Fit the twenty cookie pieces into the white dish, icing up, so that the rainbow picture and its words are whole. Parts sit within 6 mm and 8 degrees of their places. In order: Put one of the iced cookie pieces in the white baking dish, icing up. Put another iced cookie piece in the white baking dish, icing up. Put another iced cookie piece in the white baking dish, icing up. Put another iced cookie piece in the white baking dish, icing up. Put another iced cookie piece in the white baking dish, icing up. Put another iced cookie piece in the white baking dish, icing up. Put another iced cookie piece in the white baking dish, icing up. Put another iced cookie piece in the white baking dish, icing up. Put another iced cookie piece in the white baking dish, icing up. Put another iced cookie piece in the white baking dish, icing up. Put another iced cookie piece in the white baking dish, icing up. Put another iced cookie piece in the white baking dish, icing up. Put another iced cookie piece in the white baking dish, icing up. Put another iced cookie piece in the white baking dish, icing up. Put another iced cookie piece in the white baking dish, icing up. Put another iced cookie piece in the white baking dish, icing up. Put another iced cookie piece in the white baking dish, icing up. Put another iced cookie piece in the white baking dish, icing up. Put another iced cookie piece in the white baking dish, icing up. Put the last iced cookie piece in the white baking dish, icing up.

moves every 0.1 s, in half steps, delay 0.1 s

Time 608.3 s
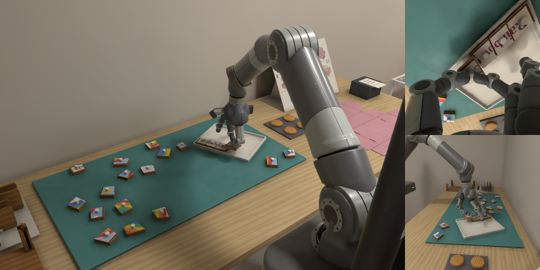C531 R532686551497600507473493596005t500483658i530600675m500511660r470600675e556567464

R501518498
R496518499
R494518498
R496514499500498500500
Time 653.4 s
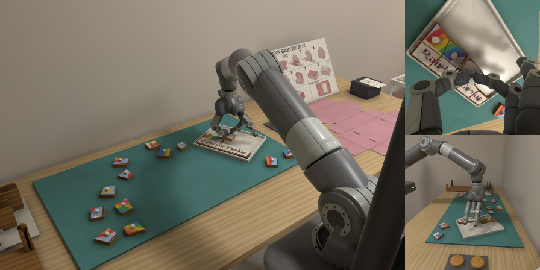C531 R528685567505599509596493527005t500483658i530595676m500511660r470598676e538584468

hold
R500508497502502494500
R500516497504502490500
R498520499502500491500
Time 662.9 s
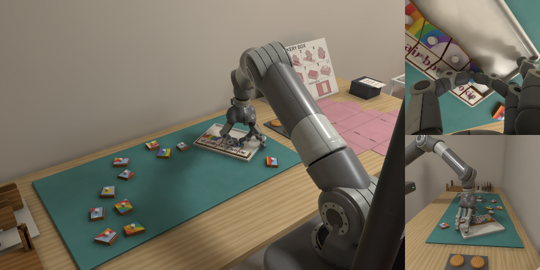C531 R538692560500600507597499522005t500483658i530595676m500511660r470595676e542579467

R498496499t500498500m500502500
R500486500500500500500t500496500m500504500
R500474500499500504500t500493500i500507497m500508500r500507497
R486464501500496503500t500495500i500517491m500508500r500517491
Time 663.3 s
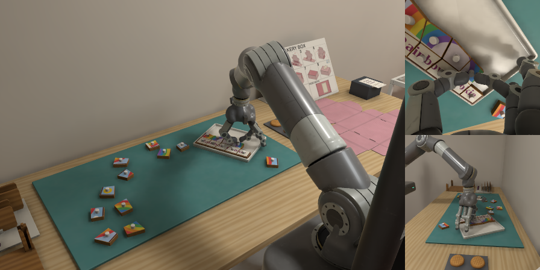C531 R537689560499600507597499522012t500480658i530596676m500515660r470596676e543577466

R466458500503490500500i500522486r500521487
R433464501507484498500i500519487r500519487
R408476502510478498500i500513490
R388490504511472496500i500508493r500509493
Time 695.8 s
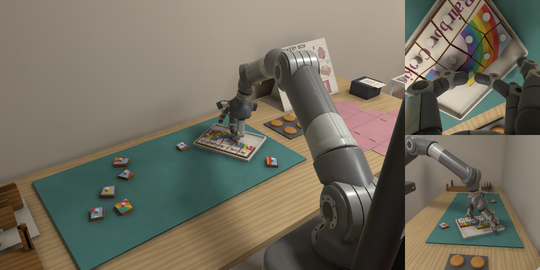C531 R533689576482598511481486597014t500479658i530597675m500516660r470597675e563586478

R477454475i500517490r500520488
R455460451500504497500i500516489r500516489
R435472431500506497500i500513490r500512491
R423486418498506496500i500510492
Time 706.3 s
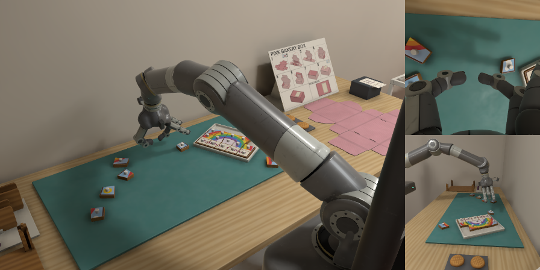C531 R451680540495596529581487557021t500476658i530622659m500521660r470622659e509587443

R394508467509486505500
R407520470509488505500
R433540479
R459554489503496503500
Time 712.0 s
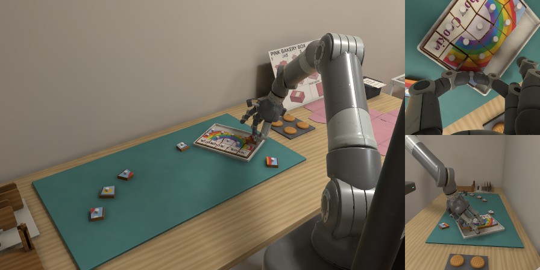C531 R554687565465593510489485598005t500483658i530595677m500511660r470597676e588573473

R497518500
R496518499
R497514497
R498510499
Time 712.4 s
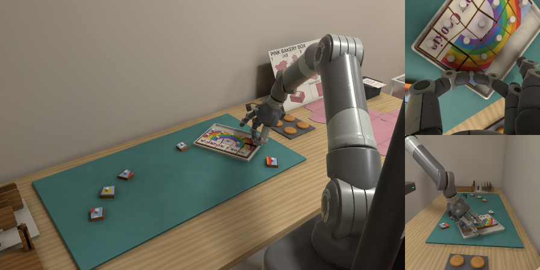C531 R553691565465593510489485598005t500483658i530595677m500511660r470597676e587575474

R500506500
hold
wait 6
R500500497502500501500t500503498m500496498
Rt500500499m500499500
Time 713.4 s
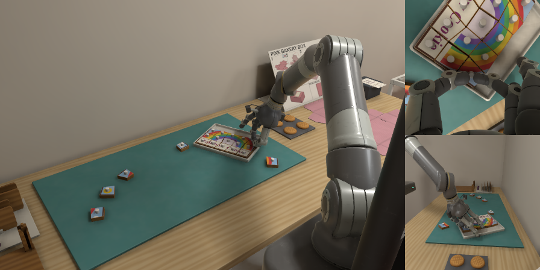C531 R553692565465593511489485598005t500483658i530595677m500511660r470597676e588575474

R498500499503500500500t500498500m500502500
R500498500503500500500t500497500m500503500
R500486500500500500500t500495500m500505500
R500470500497500500500t500494500i500511494m500508500r500510494
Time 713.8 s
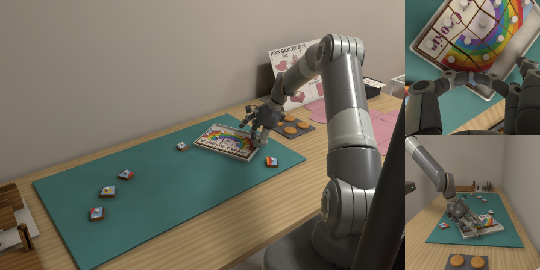C531 R553692565465593512489483598009t500481658i530595677m500513660r470597676e588574473

R487456494497498500500t500496500i500517491m500507500r500516490
R471450485497496500500i500520488r500520487
R445458469498490499500i500516489r500516489
R422470456500486500500i500513490r500512491
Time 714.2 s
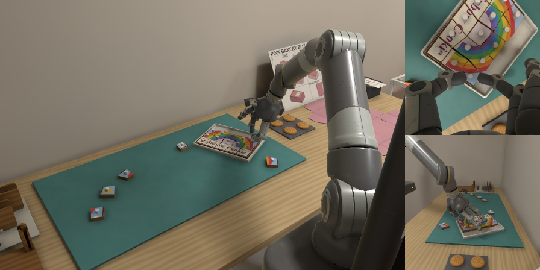C531 R549682562465593510487485598020t500477658i530612667m500520660r470614665e585568470

R404484446500484500500i500509492r500508494
R398496444500482500500i500506495r500505496
R394500443500482500500
R394500443500482500500
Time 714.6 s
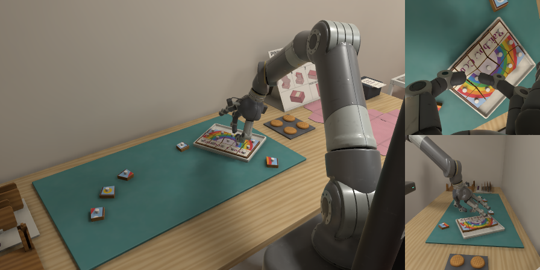C531 R528679550464593506475484595021t500476658i530623658m500521660r470624657e577563465

R397500442497482500500
R397500442497482500500
R394500443500482500500
R395500441500482500500
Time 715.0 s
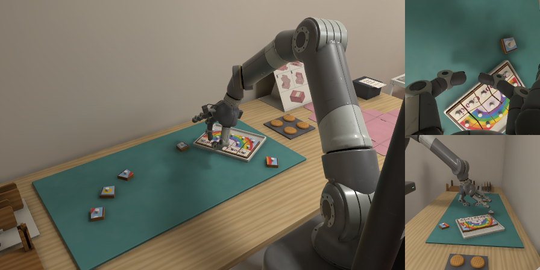C531 R504679537464593500462485591021t500476658i530624657m500521660r470625657e567562462

R395498441500482500500
R395498444499482502500
R395500441499482502500
R395500441500482500500
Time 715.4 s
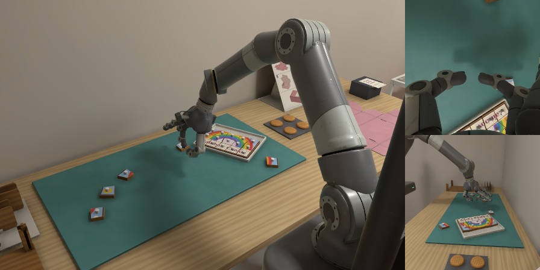C531 R481679523464593494449486585021t500476658i530624657m500521660r470625657e556563460

R395500441500482500500
R395500441500482500500
R395500444500482503500
R397500442500482503500
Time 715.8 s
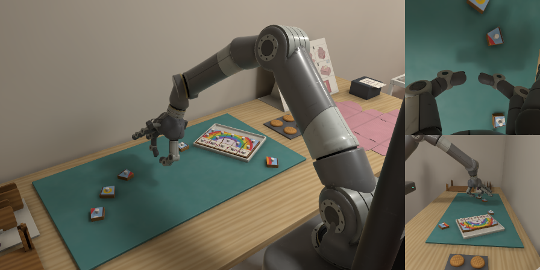C531 R458679509465593489438486577021t500476658i530624657m500521660r470625657e544567458

R397498442500484500500
R397500442500484500500
R401508446500484500500
R413520454502486501500
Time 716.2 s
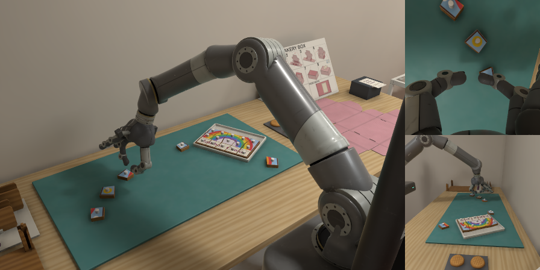C531 R435679496467593484428486568021t500476658i530624657m500521660r470625657e530575456

R437542466500490503500
R465558480500494503500
R485542493
hold
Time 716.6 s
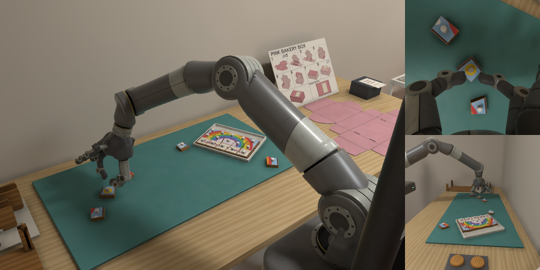C531 R423689489468593482423486563021t500476658i530624657m500521660r470625657e522584456

R501498498500500500500
hold
hold
R501510498t500505500m500496500
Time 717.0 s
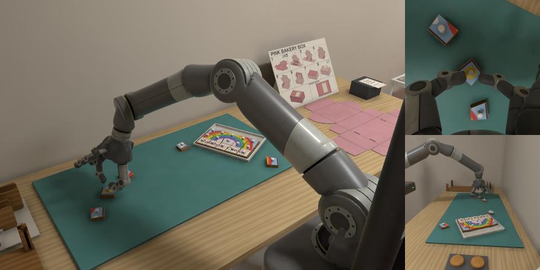C531 R423690489468593482423486563021t500476658i530624657m500521660r470625657e522584456

R501520498m500495500
R500520500t500505500m500495500
R500512500t500504500m500495500
R501506498t500503500m500495500
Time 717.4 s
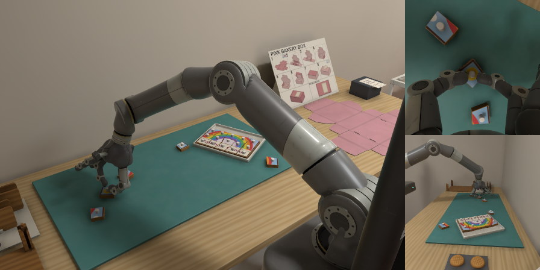C531 R423693489468593482423486563012t500481658i530624657m500516660r470625657e521585456

Rt500503500m500495500
Rt500504500m500499500
R500500500t500504500m500501500
Rt500500499m500497499
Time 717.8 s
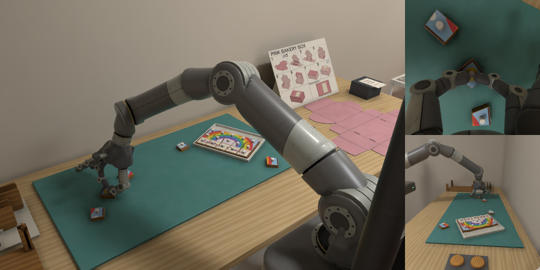C531 R423693489468593482423486563006t500485659i530624657m500514660r470625657e521585456

R500498500t500501498i500495504m500493497r500497502
R500484500i500493506r500495505
R502464501t500503498i500492506r500493506
R511446512500506500500i500492506m500494497r500492506
R525440527500514500500t500505497i500492506m500493497r500492506
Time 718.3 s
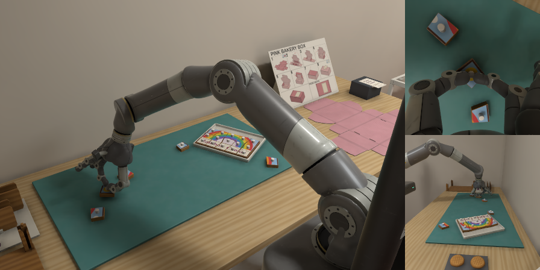C531 R423688489468593482424486563005t500483658i530617663m500511660r470619662e523581455

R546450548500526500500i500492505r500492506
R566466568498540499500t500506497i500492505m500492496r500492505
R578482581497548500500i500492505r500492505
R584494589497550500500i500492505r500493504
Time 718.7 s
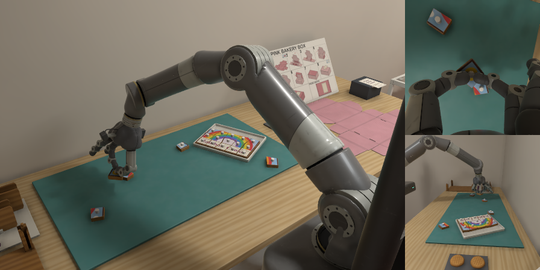C531 R434679501465593490442486580005t500483658i530607669m500511660r470608669e532572455

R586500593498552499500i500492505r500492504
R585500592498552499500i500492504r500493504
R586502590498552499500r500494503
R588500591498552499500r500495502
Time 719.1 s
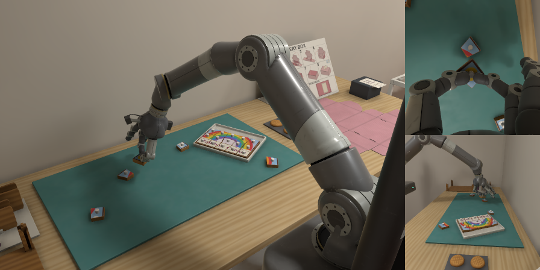C531 R453679522464593503478488597002t500484658i530598675m500510659r470600674e539568457

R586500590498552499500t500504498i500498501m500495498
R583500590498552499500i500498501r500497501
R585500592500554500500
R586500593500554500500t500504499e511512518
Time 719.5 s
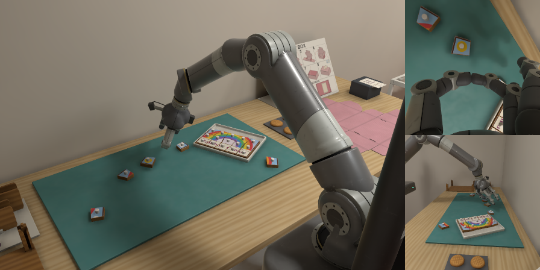C531 R472679543468593516518490598000t500487657i530595676m500506658r470595676e541569459

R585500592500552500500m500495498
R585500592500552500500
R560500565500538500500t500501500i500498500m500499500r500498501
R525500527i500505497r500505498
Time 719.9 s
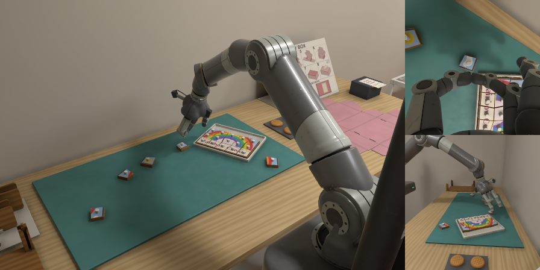C531 R490679564476594526555491583000t500487657i530595676m500506658r470595676e542574464

Ri500510495m500499500r500510495
Rt500500499i500513494m500499500r500512494
R497500497500496500500i500510495m500500499r500509495
R487502491500488500500t500496500i500512493m500505500r500512493
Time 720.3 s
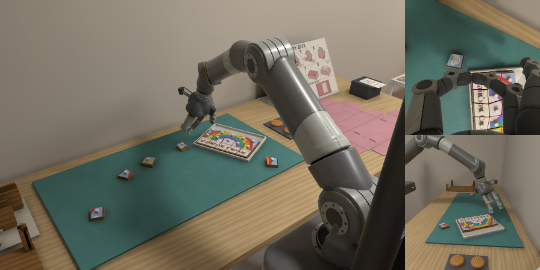C531 R492679565477594527557491582000t500487658i530605671m500507659r470605671e543574464

R469502478500474500500t500492500i500515489m500512501r500515489
R446504459501456498500t500490501i500515489m500513502r500515488
R429506447503442500500t500493501i500511491m500509501r500511491
R418506439503432500500t500496500
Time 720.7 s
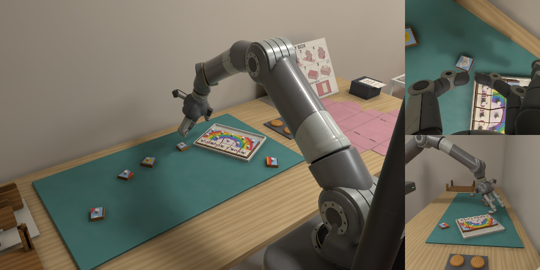C531 R483679559471594521534490593016t500479658i530621660m500518660r470620660e544574464

R415506440503428500500
R412508437503428500500
R416510438502430501500
R421512442503434503500
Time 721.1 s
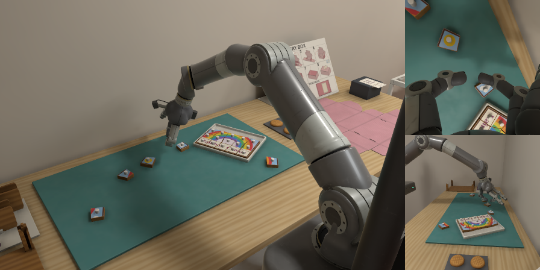C531 R464681544464593505480487597020t500477657i530625657m500521660r470625657e541580467

R436524455503448503500
R455542469502464501500
R476542482499480502500
R492522493
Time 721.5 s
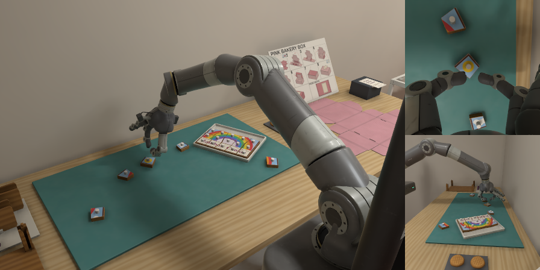C531 R451688535464593493447486584020t500477657i530625657m500521660r470625657e537589470

R500504500
hold
hold
R500506497t500505501m500495500
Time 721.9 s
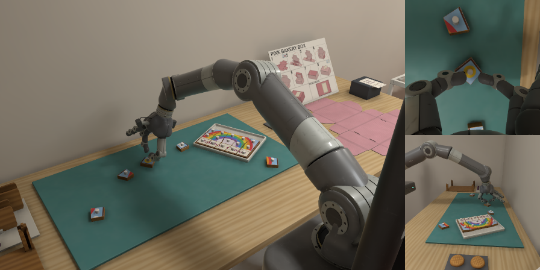C531 R451689534464593493446486583020t500477657i530625657m500521660r470625657e537589470

R498510493
R497514495t500505500m500495500
R498516499t500504500m500495500
R500512500t500504500m500495500
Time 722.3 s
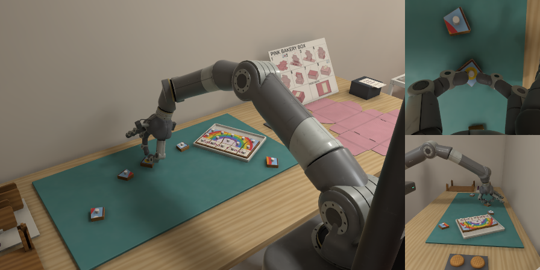C531 R451692534464593493447486583011t500481658i530625657m500516660r470625657e536590470

R502508501m500495500
Rt500504500m500495500
Rt500500499m500499499
Rt500502498i500498502m500496497r500498502
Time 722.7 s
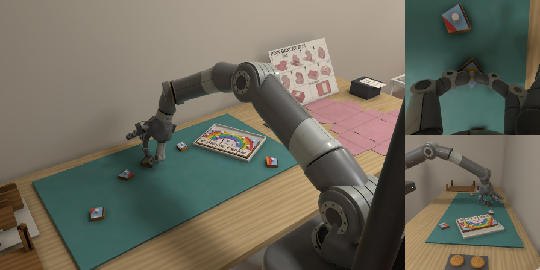C531 R451693534463593493447486583005t500484659i530625657m500512661r470625657e536591471

R500500500t500503497i500494505m500493496r500493506
R501484498t500504497i500493506m500492495
R502466501i500493506r500493506
R509450508500506500500t500505497i500492506m500492496r500492506
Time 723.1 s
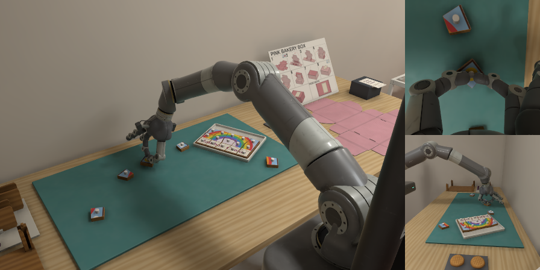C531 R451690534464593493447486583005t500483658i530618662m500512660r470618662e537589470

R523446520500516500500i500492506r500492506
R547454538498534499500i500492506r500492506
R565466556498548499500i500492505r500492505
R579484568498556499500
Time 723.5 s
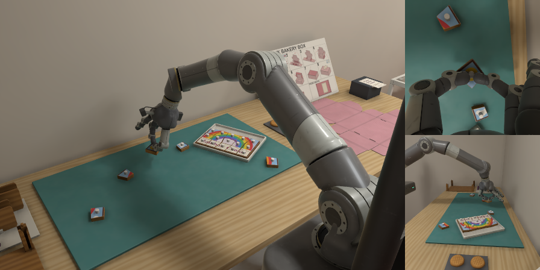C531 R460680542463593501468486594005t500483658i530609669m500511660r470609669e541581468

R583496572497562500500i500497501r500497502
R585500573497564500500i500496502r500496502
R585498576497562500500i500494503
R585500576498562499500i500493504r500498501
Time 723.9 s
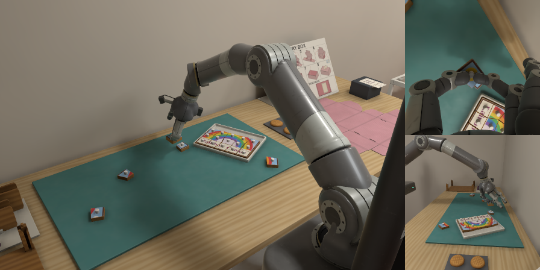C531 R479679559467593516515489598005t500483658i530603673m500511660r470603673e545578468

R585502576498564499500r500497501
R582500573499564502500i500496502r500497501
R583498575499564502500
R585500576500562500500r500496502
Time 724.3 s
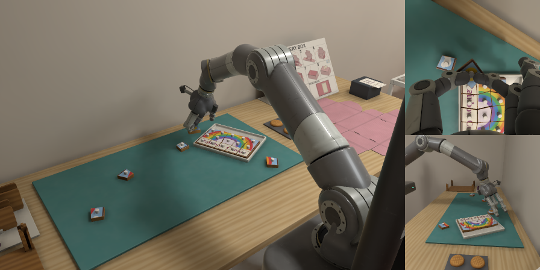C531 R498679577478594527561491579005t500483658i530597676m500511660r470599674e544582470

R583502575500562500500i500498500r500495502
R576504568500558500500
R568508562500552500500
R549520545500538500500
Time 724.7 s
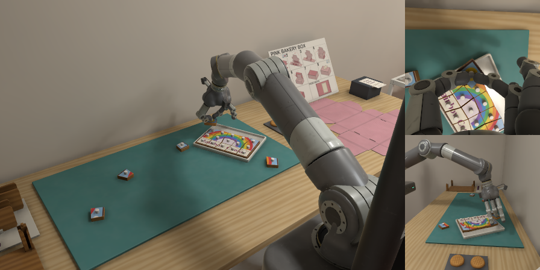C531 R515680592491594533589492545005t500483658i530595676m500511660r470594676e544594476

R529530528502524501500
R512520513
R505504504501502498500
hold
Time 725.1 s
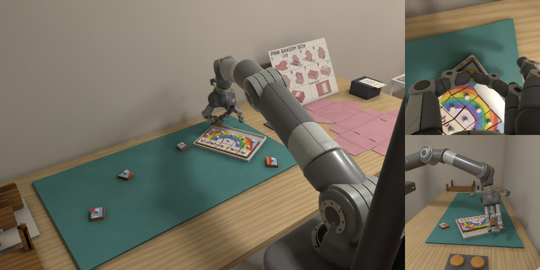C531 R519684596494594534593493535005t500483658i530595676m500511660r470594676e545600478

R498500499
hold
hold
R500508500500500494500
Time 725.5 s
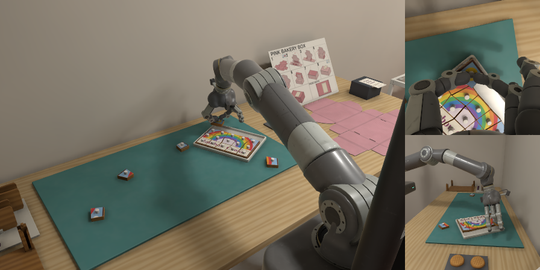C531 R519684596495594534593492535005t500483658i530595676m500511660r470594676e544600478

R500518500501500490500
R499522502501498493500
R500516500
R501516498
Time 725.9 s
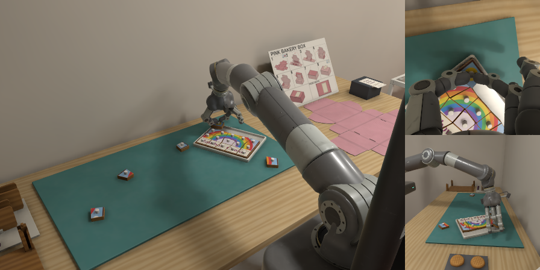C531 R519688597499594535593488536005t500483658i530595676m500511660r470594676e543603479

R497516500500502500500
R497514500
R500512500
hold
